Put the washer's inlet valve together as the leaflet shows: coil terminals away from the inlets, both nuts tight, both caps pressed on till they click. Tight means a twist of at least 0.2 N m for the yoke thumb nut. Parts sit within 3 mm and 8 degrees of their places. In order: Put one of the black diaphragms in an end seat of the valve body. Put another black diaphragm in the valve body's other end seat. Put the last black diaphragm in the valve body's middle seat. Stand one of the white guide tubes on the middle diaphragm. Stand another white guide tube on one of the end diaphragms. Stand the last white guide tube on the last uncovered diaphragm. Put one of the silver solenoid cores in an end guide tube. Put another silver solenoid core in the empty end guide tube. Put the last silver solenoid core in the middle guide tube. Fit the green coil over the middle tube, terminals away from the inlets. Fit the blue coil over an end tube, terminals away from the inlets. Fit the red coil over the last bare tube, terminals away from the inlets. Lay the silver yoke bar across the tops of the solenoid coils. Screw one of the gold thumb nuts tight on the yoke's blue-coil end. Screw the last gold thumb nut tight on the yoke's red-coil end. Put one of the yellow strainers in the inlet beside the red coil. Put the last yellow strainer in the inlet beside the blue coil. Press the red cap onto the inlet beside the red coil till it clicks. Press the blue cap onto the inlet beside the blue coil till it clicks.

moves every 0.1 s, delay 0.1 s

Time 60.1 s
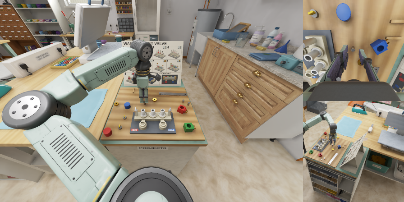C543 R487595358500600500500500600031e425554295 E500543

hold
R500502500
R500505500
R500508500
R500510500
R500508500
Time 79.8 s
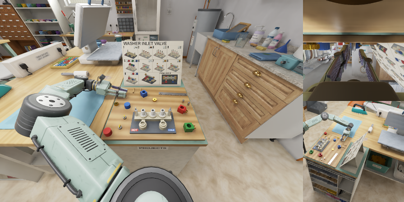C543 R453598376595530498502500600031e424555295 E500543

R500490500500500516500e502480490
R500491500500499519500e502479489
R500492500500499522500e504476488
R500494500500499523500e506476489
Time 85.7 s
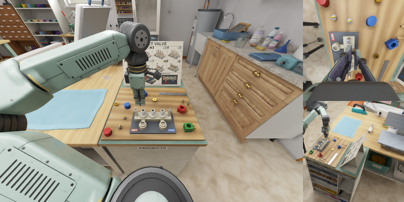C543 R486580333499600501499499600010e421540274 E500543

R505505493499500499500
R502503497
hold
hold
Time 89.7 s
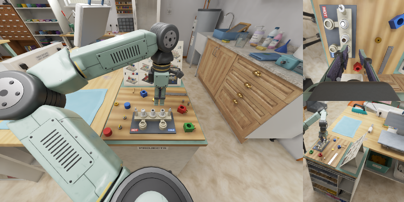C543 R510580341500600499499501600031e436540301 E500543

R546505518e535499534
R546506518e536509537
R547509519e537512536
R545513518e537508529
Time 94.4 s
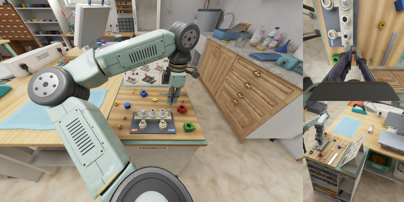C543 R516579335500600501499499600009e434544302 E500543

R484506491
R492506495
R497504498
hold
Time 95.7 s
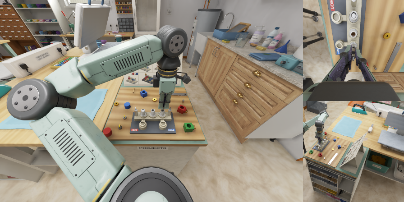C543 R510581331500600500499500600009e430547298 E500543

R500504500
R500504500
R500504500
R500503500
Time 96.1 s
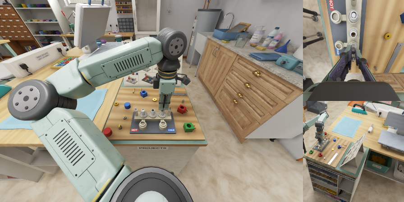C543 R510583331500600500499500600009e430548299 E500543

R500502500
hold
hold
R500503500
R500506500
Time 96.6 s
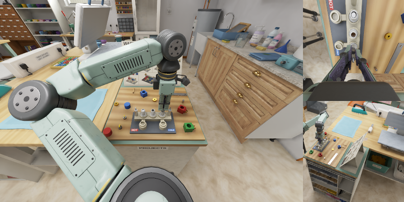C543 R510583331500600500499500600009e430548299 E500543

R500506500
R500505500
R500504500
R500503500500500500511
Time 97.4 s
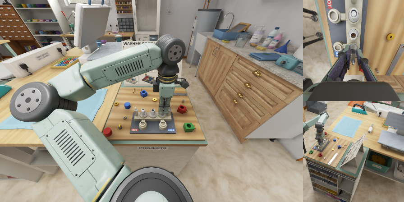C543 R510586331500600500499500600021e429549299 E500543

hold
R502488502
R506476505500500500510
R517474515
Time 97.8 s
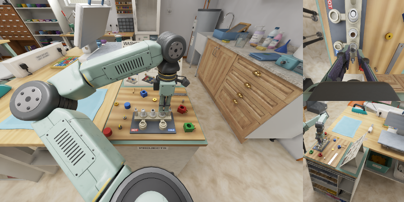C543 R511581332500600500499500600021e431547300 E500543

R529481526
R538492534
R540502536
R540511535
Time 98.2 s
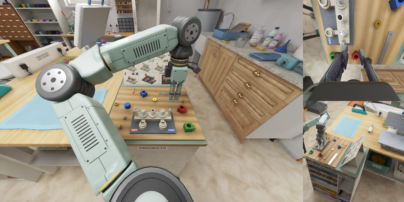C543 R525577345500600499499501600031e446541311 E500543

R539518535
R534524531
R529527526
R521527519
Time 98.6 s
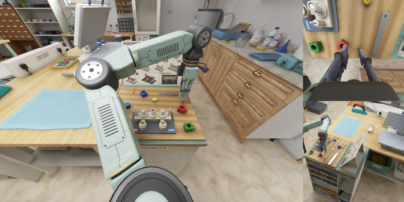C543 R541587359500600499499501600031e460544322 E500543

R514526512
R507519506
R502512502
R500506501
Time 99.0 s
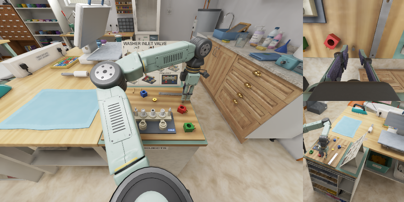C543 R544594361500600500499500600031e463548325 E500543

hold
R500500500
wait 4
R500503500
R500506499
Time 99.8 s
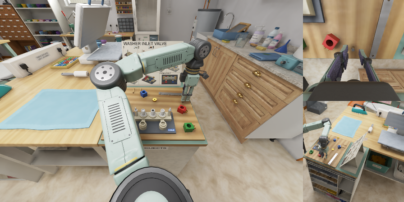C543 R544595361500600500499500600031e462548325 E500543

R500508499
R500509500
R500508501
R500506501
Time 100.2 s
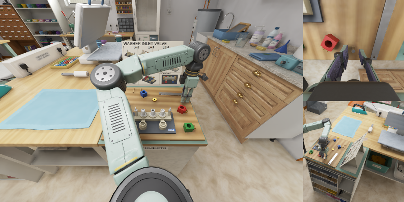C543 R544598361500600500499500600031e462550325 E500543

hold
hold
R500500499500500499478
hold
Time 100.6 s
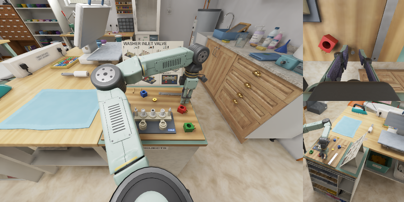C543 R544599361500600500499500600030e461550325 E500543

R500500500500500500500
hold
hold
hold
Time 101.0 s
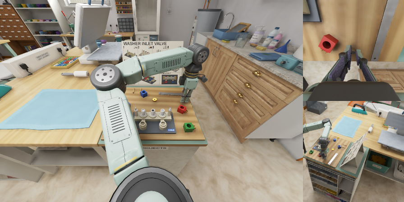C543 R544599361500600500499500600010e461550325 E500543

hold
R500500500500500500497
hold
hold
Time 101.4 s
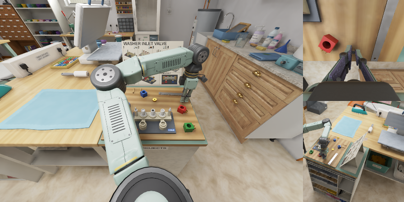C543 R544599361500600500499500600010e461550325 E500543

hold
hold
R497490498
R492480495
R482473489
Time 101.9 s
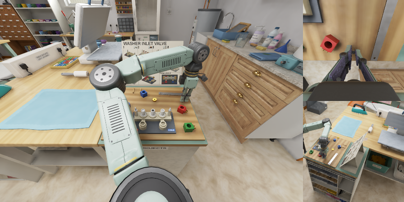C543 R541594360501600500499500600010e460548324 E500543

R474472482
R467475478
R463480475
R461484475
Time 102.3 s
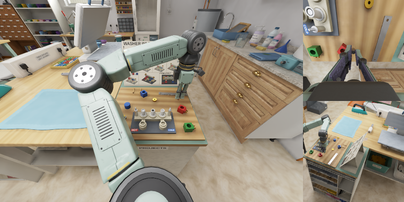C543 R529585352501600501499499600010e449544315 E500543

R461486474
R461489474
R461492474
R463495475
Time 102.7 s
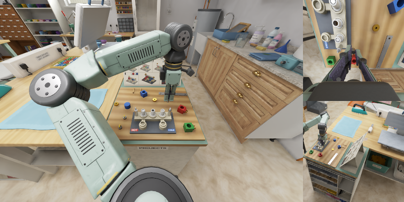C543 R513580341501600501499499600010e434545303 E500543

R466498477
R470501481
R477503485
R486505491
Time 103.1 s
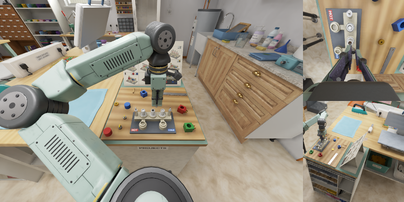C543 R501580332501600501499499600010e425549292 E500543

R493505496
R498504498
hold
hold
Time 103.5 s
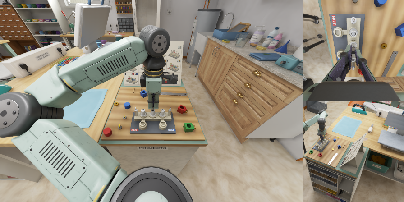C543 R499581331500600500499500600010e423550291 E500543

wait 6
R500501500
R499501500
R499501500
R500502500
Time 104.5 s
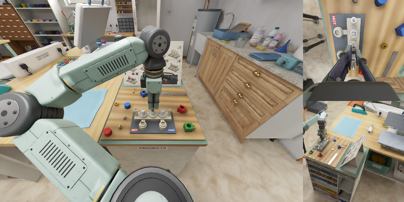C543 R499581331500600500499500600010e423550291 E500543

R500503500
R500504500
R500504500
R500504500
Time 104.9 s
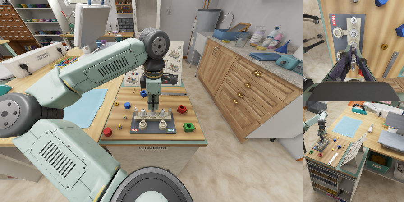C543 R499583331500600500499500600010e423551291 E500543

hold
hold
hold
R500503500e499497497
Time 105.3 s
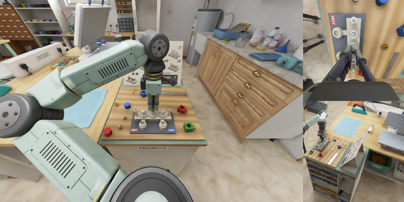C543 R499584331500600500499500600010e423551291 E500543

R500505500e499494494
R500506500e499492492
R500505500e500492493
R500504500e500495495
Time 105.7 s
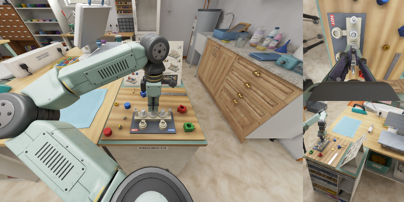C543 R499586331500600500499500600010e423549288 E500543

R500502500500500500511
hold
hold
hold
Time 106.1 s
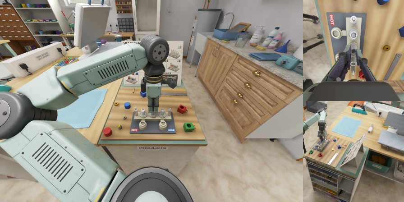C543 R499586331500600500499500600021e423548287 E500543

hold
hold
R504490499500504500500
R510481496500511500530
R524480491500525500500
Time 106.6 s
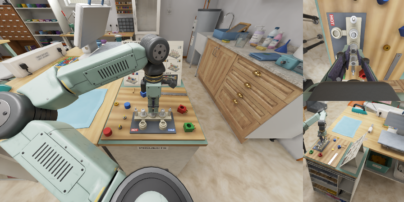C543 R500584331500600500503500600021e424547289 E500543

R536486487500538500500
R542495485500545500500
R543502484500547500500
R543509484500548500500e529499532
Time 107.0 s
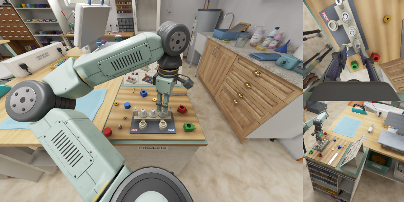C543 R515579325500600500556500583048e434549305 E500543

R543513484500547500500e530496528
R541517485500544500500e531505530
R535520487500538500500
R527520490500529499500
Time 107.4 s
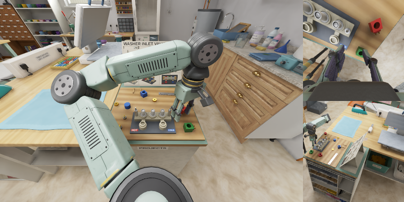C543 R532585319499600500595500531051e447550317 E500543

R518518493500519499500
R510514496500510499500
R504510498500505500500
R501505500
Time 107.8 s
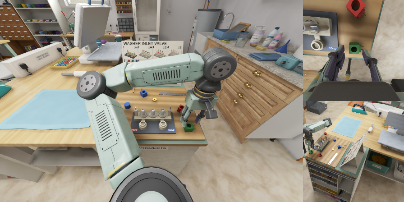C543 R539592316500600500600500506051e452554322 E500543

hold
hold
hold
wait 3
R500502500
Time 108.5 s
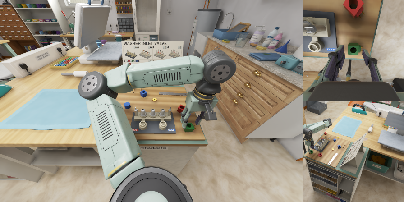C543 R539593316500600501600500505051e452555322 E500543

R500505500
R500508500499501500500
R500509500
R500507500
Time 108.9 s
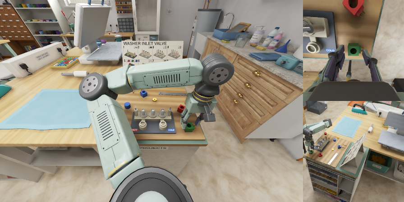C543 R539596316500600500600500504051e452556323 E500543

R500504500
R500502500
hold
hold
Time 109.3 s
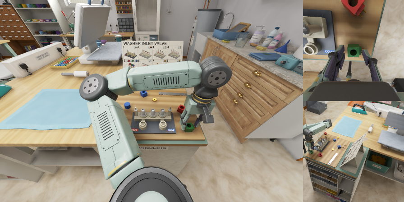C543 R539597316500600500600500505051e452557323 E500543

R500500499500500500460
R500500500500500500460
R500500500500500500460
R500500500500500500460
R500500500500500500461
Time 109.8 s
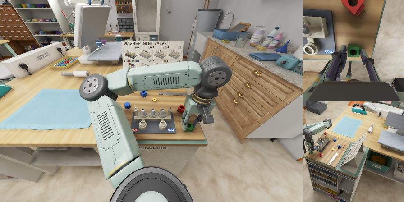C543 R539597316500600500600500505034e452557323 E500543

hold
hold
hold
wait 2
R498487500500498500500
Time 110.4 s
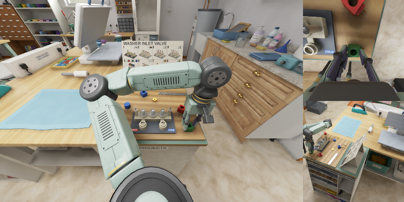C543 R539597316500600500600500505033e452557323 E500543

R495473501500495500500
R487461505501486500500
R478457509500476500500
R467460513500464500500
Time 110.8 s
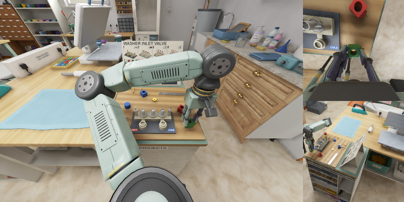C543 R535585318500600500598500518033e448549317 E500543

R458467515500455500500
R452479517500449500500e463479452
R450488518500447500500
R453498517500450501500
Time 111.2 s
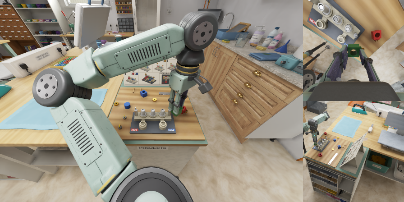C543 R518573324501600500566499575033e433541299 E500543

R457505516500453501500
R466511513500462500500
R475514509500473500500
R486513505500484501500
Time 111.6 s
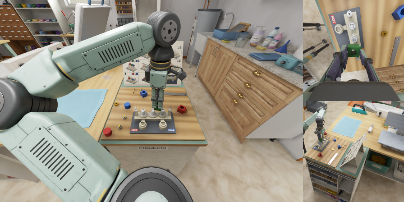C543 R501575330501600500510500600033e426540285 E500543

R494510502500493501500
R498505501
hold
hold
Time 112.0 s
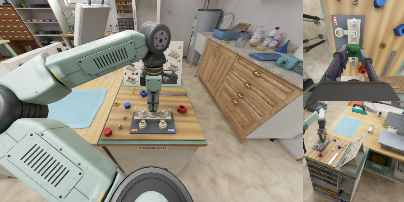C543 R498579331500600500499500600033e425540284 E500543

hold
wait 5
R501500500
R501501500
hold
